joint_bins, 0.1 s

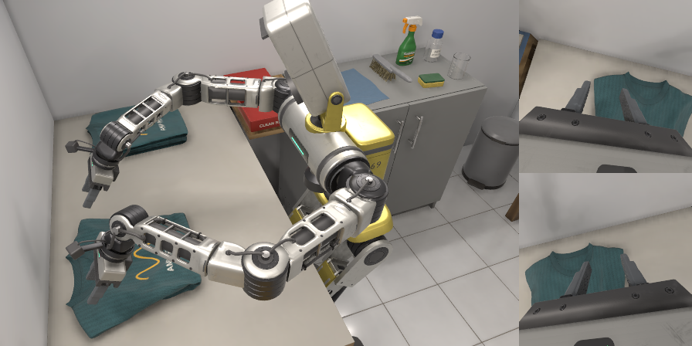R joints 94 27 -90 71 -112 68 49, 661 -157 945, 56 0 -83, -1 -100 0, 54. L joints 93 25 -88 70 66 -69 -132, 664 144 945, 57 0 -82, 0 -100 0, 54. Torso joints 333. Base. Camera 477 739 1748, -24 -69 -68, -94 34 -1

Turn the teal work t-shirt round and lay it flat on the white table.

124 127 128 120 129 122 122 118 124 123 128 115 129 132 120 118 128 128 128 128
